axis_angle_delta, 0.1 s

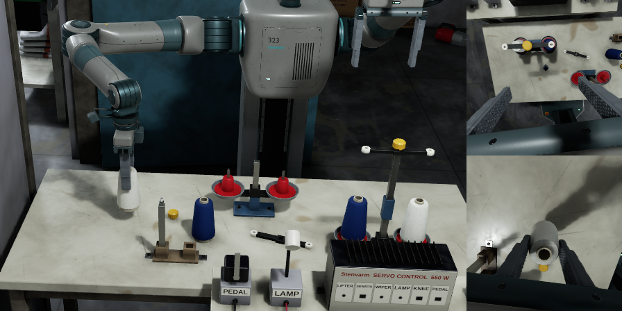R 530 -503 134, 0 0 -100, -99 10 0, 53. L 657 122 538, 0 0 -100, 0 -100 0, 128. Base. Camera 2170 -398 1169, -86 10 -50, 9 100 4

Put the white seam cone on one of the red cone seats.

right position: -0.3 5.7 3.3; rotation: 0.48 0.78 0.39 0.1; gripper: 4.8
left position: 0.0 0.0 0.0
base: 0.0 0.0 0.0
